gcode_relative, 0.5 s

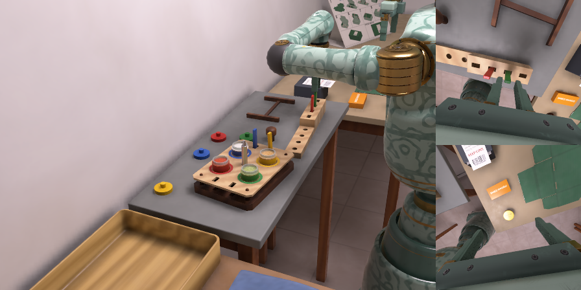R 383 -401 224, 0 0 -100, 14 -99 0, 110. L 451 -32 118, 0 0 -100, 35 -94 0, 26. Base. Camera -338 1256 705, 62 -63 -47, -73 -68 -5

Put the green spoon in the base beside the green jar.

T2 G91 G1 X0.0 Y0.4 Z-22.7
